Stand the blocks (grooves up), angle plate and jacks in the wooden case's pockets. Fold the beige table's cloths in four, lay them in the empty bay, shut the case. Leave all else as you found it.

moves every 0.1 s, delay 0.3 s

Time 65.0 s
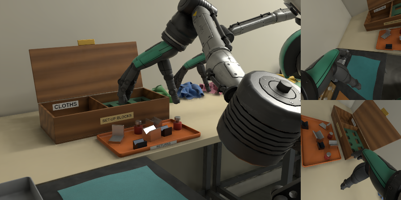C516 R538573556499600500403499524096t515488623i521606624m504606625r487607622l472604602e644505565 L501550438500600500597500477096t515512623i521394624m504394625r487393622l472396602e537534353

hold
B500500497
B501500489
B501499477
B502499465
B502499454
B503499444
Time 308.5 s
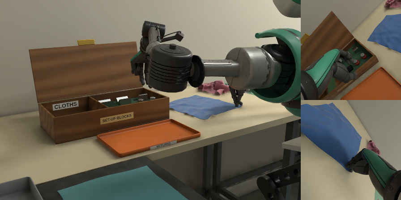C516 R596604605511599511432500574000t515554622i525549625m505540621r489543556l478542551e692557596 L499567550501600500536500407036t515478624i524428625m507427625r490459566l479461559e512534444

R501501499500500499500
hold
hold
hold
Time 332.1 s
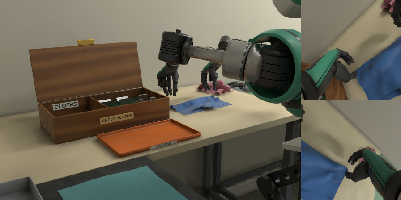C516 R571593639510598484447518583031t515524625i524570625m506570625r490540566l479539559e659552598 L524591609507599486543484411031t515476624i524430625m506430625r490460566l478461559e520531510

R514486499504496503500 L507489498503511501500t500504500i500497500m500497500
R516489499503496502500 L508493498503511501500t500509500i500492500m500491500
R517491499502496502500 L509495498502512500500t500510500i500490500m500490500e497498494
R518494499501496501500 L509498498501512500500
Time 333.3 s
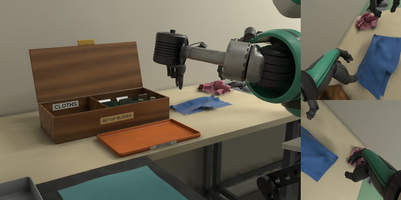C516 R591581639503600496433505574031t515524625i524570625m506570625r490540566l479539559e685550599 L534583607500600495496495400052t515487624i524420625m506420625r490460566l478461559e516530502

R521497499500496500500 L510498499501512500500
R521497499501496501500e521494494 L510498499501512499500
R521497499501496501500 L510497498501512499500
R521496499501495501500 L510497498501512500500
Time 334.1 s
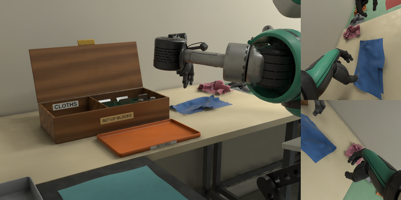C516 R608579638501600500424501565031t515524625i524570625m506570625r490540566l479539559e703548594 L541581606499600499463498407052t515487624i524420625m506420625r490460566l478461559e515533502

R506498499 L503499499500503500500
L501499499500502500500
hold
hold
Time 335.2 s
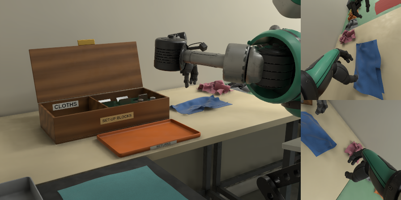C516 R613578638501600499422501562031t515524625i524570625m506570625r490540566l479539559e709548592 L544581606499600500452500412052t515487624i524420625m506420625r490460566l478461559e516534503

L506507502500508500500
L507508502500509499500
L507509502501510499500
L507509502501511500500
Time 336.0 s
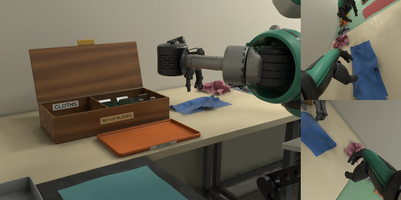C516 R613578638501600499422501562031t515524625i524570625m506570625r490540566l479539559e709548592 L548586607500600501434501425052t515487624i524420625m506420625r490460566l478461559e518539507

L507508502500510500500
L507509502500510499500
L508510502501510499500
L507512501501509500500
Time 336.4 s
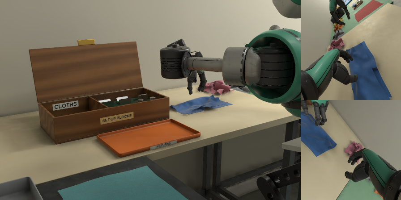C516 R613578638501600499422501562031t515524625i524570625m506570625r490540566l479539559e709548592 L551589608501600501424501435052t515487624i524420625m506420625r490460566l478461559e520542511

L506517501500506500500e506505506
L504520501500503500500
L502520501
L501517500
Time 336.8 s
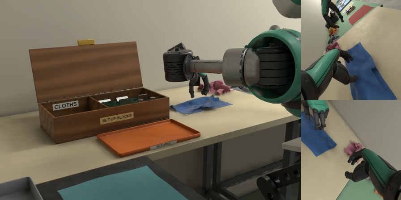C516 R613578638501600499422501562031t515524625i524570625m506570625r490540566l479539559e709548592 L554594609501600501416502445052t515487624i524420625m506420625r490460566l478461559e523545514

L501511500
L501505500
hold
hold
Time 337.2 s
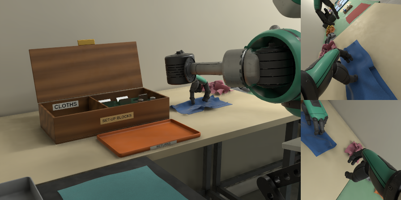C516 R613578638501600499422501562031t515524625i524570625m506570625r490540566l479539559e709547592 L555601609502600501415502447052t515487624i524420625m506420625r490460566l478461559e524548516

hold
L500501500
L500503500
L500504500
L500504500
L500504500
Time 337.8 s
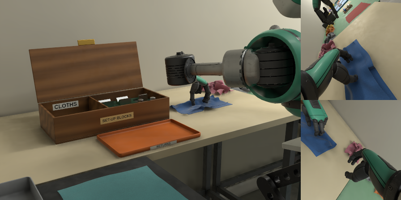C516 R613578638501600499422501562031t515524625i524570625m506570625r490540566l479539559e709547592 L555602609502600501415502447052t515487624i524420625m506420625r490460566l478461559e525548516

L500505499
L500505499
hold
L500505500
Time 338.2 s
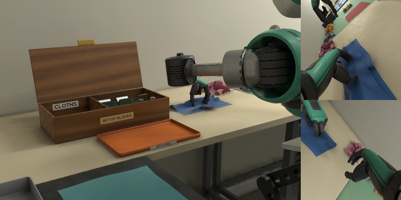C516 R613578638501600499422501562031t515524625i524570625m506570625r490540566l479539559e709547592 L555604609502600501416502447052t515487624i524420625m506420625r490460566l478461559e525549516

L500505500500501500500
hold
hold
Lt500494500i500505500m500505500
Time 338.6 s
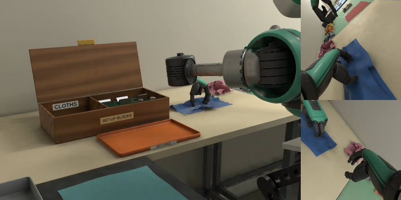C516 R613578638501600500422501562031t515524625i524570625m506570625r490540566l479539559e709547592 L555604609501600501416501446052t515487624i524420625m506420625r490460566l478461559e525549516

hold
Li500505500
Lt500495500i500505500m500504500
Li500505500m500504500
Lt500495500i500505500m500504500
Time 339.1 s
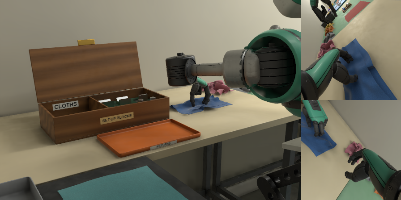C516 R613578638501600500422501562031t515524625i524570625m506570625r490540566l479539559e709547592 L555604609500600501415501447048t515486624i524423625m506423625r490460566l478461559e525549516

Li500505500m500504500
Lt500495500i500506500m500504500
Lt501495500i500506500m500504500
Lt501495500i500506500m500504500
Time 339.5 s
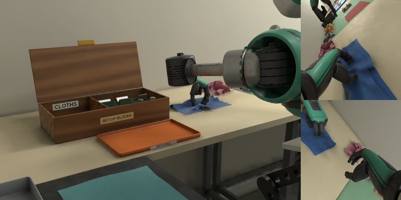C516 R613578638501600500422501562031t515524625i524570625m506570625r490540566l479539559e709547592 L555604609501600501415501447041t515483624i524427626m506428625r490460566l478461559e525549516

Lt501495500i500506499m500504500
Lt501495500i500507499m500504500
Lt501495500i500506500m500504500
L500504499t501495500m500504500
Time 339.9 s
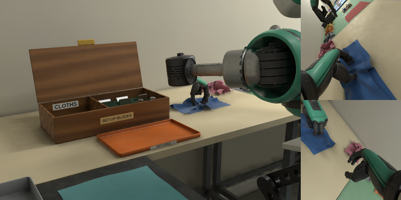C516 R613578638501600500422501562031t515524625i524570625m506570625r490540566l479539559e709547592 L555604609501600502415502447033t514480624i524433626m506433625r490460566l478461559e525549516

Lt501494500i500505500m500504500
L500505500t501494500i500506500m500504500
Lt500494500i500506500m500504500
L500505499t500494500i500506500m500504500
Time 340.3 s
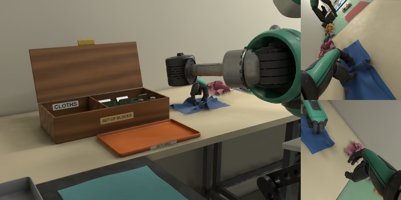C516 R613578638501600500422501562031t515524625i524570625m506570625r490540566l479539559e709547592 L555604609501600501415501447024t514477624i524439626m506438625r490460566l478461559e525549516

Lt500494500i499507499m500504500
Lt501493500i499508499m500505500
Lt501497499i499508498m500505500
Lm500505500
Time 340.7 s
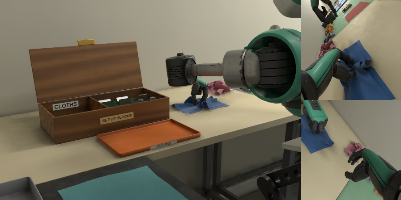C516 R614578638501600500422501562031t515524625i524570625m506570625r490540566l479539559e709547592 L555604609501600502415502447014t514473625i524444626m506443625r490460566l478461559e525549516

L500505500m500505499
Lm500505500
Lm500505500
Lt502483496i497507498m500506497r500500499l501500499
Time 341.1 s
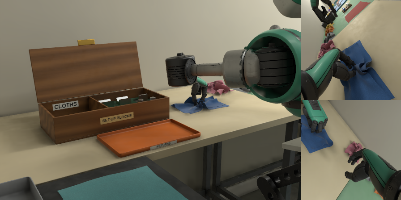C516 R613578638501600500422501562031t515524625i524570625m506570625r490540566l479539559e709547592 L555604609501600502415502447009t514472625i525449626m506447626r490460566l478461559e525549516

Lt503469489i495513494m499511492r500500497l501500498
L499505499t505460482i494518491m498515489l501500497
Lt505463483r500500497
Li497517491r500500497l501500497
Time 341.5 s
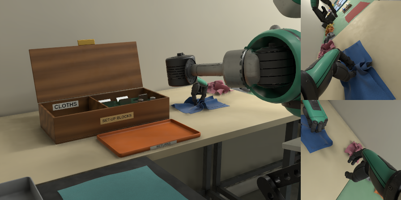C516 R614578638501600500422501562031t515524625i524570625m506570625r490540566l479539559e709547592 L555604610501600502415502447006t515472625i524451625m506451626r490460566l479461559e525549516

Lm498514491r500500497
Lm498515491r500500497l500500498
Lr500500497l500500498
Ll500499498
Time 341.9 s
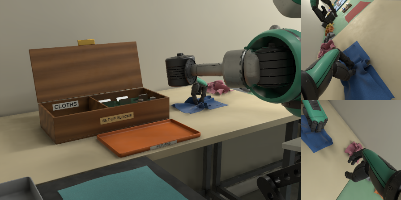C516 R613578638501600500422501562031t515524625i524570625m506570625r490540566l479539559e709547592 L555604609501600502415502447000t515467624i523452625m506452624r490460562l479461556e525549516

Lt504464483m498516490r500499498
L500502499l500499499
L500500499l500499499
L500495499499500500500r499499499
L501488499l500499499
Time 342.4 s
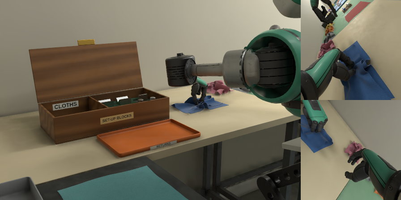C516 R613578638501600500422501562031t515524625i524570625m506570625r490540566l479539559e709547592 L555604609501600502415502447000t515467624i524452625m506452624r491460558l479460552e525549516

L501481500r499499499
L501477500t504464483r500499499l500499499
L500475499499499500500
L500475499r500498499
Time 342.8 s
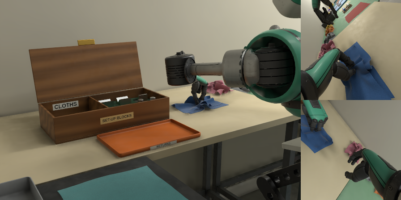C516 R613578638501600499422501562031t515524625i524570625m506570625r490540566l479539559e709548592 L555601609501600501415501447000t516467624i524451625m506452624r490459557l478459551e525548516

L501476498
L501476497e497486497
L502476495500499500500
L502477494499498500500
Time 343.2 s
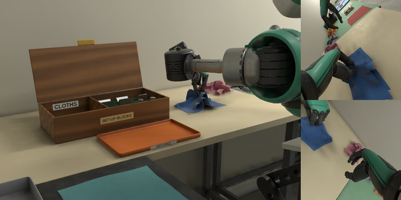C516 R613578638501600499422501562031t515524625i524570625m506570625r490540566l479539559e709547592 L555592609501600500416500446000t516467624i524451625m506452625r490457556l478458551e524545516

L503477492
L502477492500498500500
L503478491500498500500
L503477490500498500500
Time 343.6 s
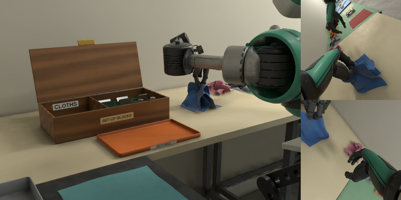C516 R613578638501600499422501562031t515524625i524570625m506570625r490540566l479539559e709548592 L556582607500600499417500445000t516467624i524451625m506452625r490457556l478458551e523540514

L503477489
L503478490500498500500
L503482491
L502486493499498500500e497491493
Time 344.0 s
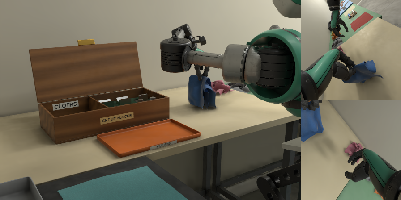C516 R613578638501600499422501562031t515524625i524570625m506570625r490540566l479539559e709548592 L557573603500600500418500443000t516467624i524451625m506452625r490457556l478458551e520536511

L502490496
L501494498
hold
L500499499
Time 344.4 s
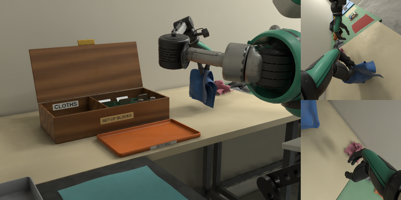C516 R613578638501600499422501562031t515524625i524570625m506570625r490540566l479539559e709548592 L558566600500600499420500440000t516467624i524451625m506452625r490457556l478458551e519533508

hold
hold
hold
hold
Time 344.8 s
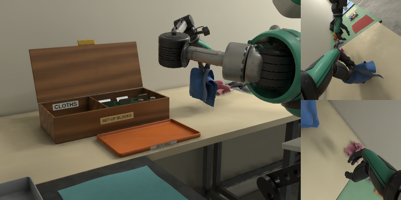C516 R613578638501600499422501562031t515524625i524570625m506570625r490540566l479539559e709548592 L558566600500600499420499440000t516467624i524451625m506452625r490457556l478458551e519532508

hold
hold
hold
hold
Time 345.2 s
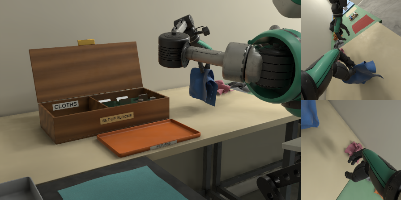C516 R613578638501600499422501562031t515524625i524570625m506570625r490540566l479539559e709548592 L558566600500600499420499440000t516467624i524451625m506452625r490457556l478458551e519532508

hold
hold
hold
hold
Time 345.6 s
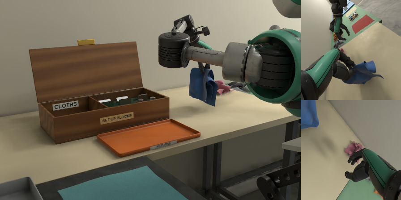C516 R613578638501600499422501562031t515524625i524570625m506570625r490540566l479539559e709548592 L558566600500600499420499440000t516467624i524451625m506452625r490457556l478458551e519532508

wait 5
L499499498501499500500
L499498496501498500500
L498498492500497500500
L498497489500495499500
L496497484500493500500
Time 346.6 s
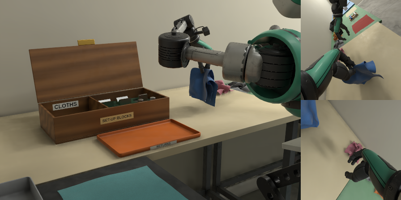C516 R613578638501600499422501562031t515524625i524570625m506570625r490540566l479539559e709548592 L558566599500600499420500440000t516467624i524451625m506452625r490457556l478458551e518532508

L495496480500491500500
L494495476499490500500
L493494472499488499500
L492493469500486500500
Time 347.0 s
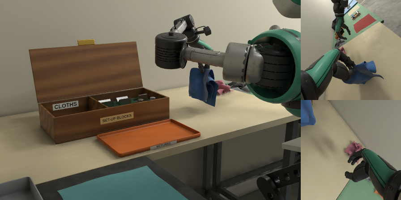C516 R613578638501600499422501562031t515524625i524570625m506570625r490540566l479539559e709548592 L557565595500600500424500435000t515467624i524451625m506452625r490457556l478458551e515531502

L491493467500485500500e490493461
L489494467500485500500
L487494469499485500500
L483497471499486500500
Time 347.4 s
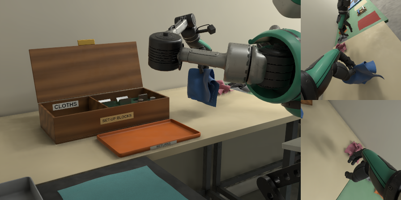C516 R613578638501600499422501562031t515524625i524570625m506570625r490540566l479539559e709548592 L554563585500600500436500423000t515467624i524451625m506452625r490457556l478458551e511530490

L479497473499486500500
L476498474500485499500
L475498474500485500500
L474499474499485500500
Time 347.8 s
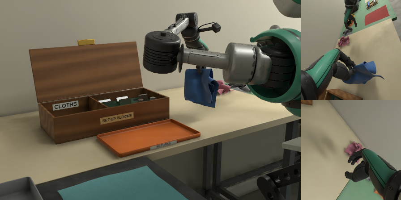C516 R613578638501600499422501562031t515524625i524570625m506570625r490540566l479539559e709547591 L549561572500600500453500412000t515467624i524452625m506452625r490457556l478458551e508529474

L474499474499485500500
L474499475499485500500
L474499475500485500500
L474499475500485500500
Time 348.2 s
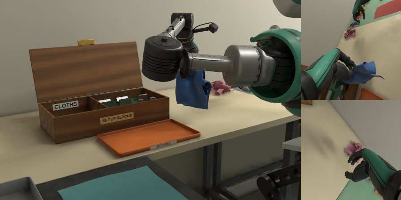C516 R613578638501600499422501562031t515524625i524570625m506570625r490540566l479539559e709547591 L539560562501600500473500404000t515467624i524452625m506452625r490457556l478458551e508531460

L473499475499486500500
L470499475499487500500
L471500478499488500500
L480500485
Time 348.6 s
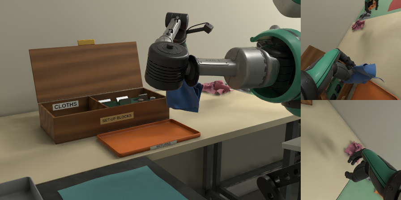C516 R613578638501600499422501562031t515524625i524570625m506570625r490540566l479539559e709547591 L528560552501600501494501400000t514467624i524452625m506452625r490457556l478458551e511534447

hold
L499500500500500501500
L501500501
hold
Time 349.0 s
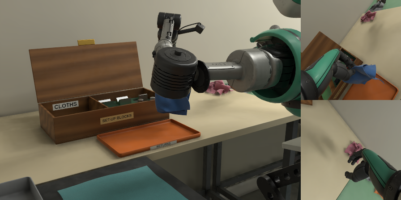C516 R613578638501600499422501562031t515524625i524570625m506570625r490540566l479539559e709547591 L518560543501600500509500400000t514467624i524452625m506452625r490457556l478458551e514536438

L495500496500498500500
L481500488500494500500
L468500481500491500500
L462500478500491500500
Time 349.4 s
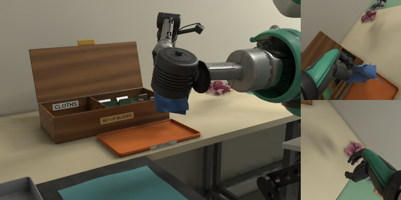C516 R613578638501600499422501562031t515524625i524570625m506570625r490540566l479539559e709547591 L518560543500600500509500400000t514467624i524452625m506452625r490457556l478458551e514536438

L461501478500491500500
L461501478500490500500e507506486
L462501478500490500500e506506489
L462501478500490500500e505505491
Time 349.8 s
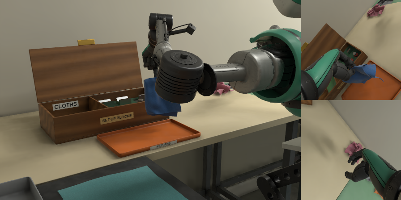C516 R613578638501600499422501562031t515524625i524570625m506570625r490540566l479539559e709547591 L507560537501600500519500402000t514467624i524452625m506451625r490457556l478458551e517537433

L462500478500490500500e504502493
L461501477500490501500e504502494
L462501477500491501500e502503495
L462501478499491500500
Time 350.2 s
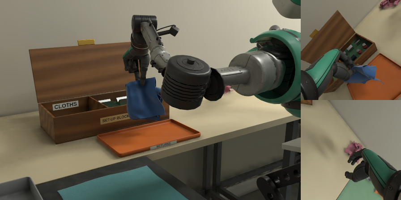C516 R613578638501600499422501562031t515524625i524570625m506570625r490540566l479539559e709548592 L492561529501600500532500405000t514467624i524452625m506451625r490457556l478458551e520539428

L461501479500491500500
L461502480500492501500
L461504481500494501500
L461505483500496501500
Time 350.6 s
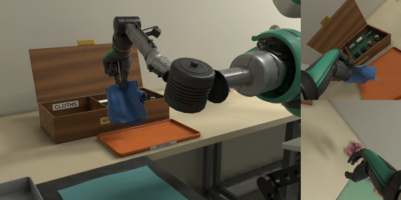C516 R613578638501600499422501562031t515524625i524570625m506570625r490540566l479539559e709547592 L476561520501600500544500410000t514467624i524452625m506451625r490457556l478458551e521540426

L461508487m498517489
L463510495
L468513504
L474515513
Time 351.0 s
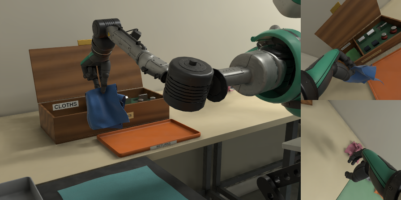C516 R613578638501600499422501562031t515524625i524570625m506570625r490540566l479539559e709547592 L460563512501600501552500414000t513467624i524452625m506451625r490457556l478458551e520539427

L479516519
L484515522
L488513521
L490511517
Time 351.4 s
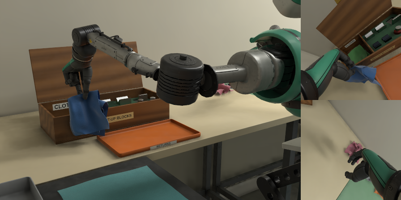C516 R613578638501600499422501562031t515524625i524570625m506570625r490540566l479539559e709547592 L447568513501600501552500415000t513467624i524452625m506451625r490457556l478458551e516538434

L493508512
L495505508
L498502505
L499500502500499500500
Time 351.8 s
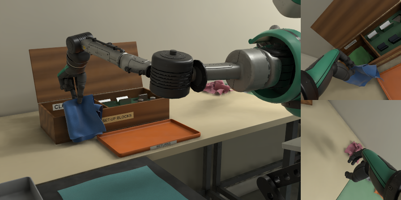C516 R613578638501600499422501562031t515524625i524570625m506570625r490540566l479539559e709547592 L441573521501600500552500415000t513467624i524452625m506451625r490457556l478458551e512537442

hold
hold
hold
hold
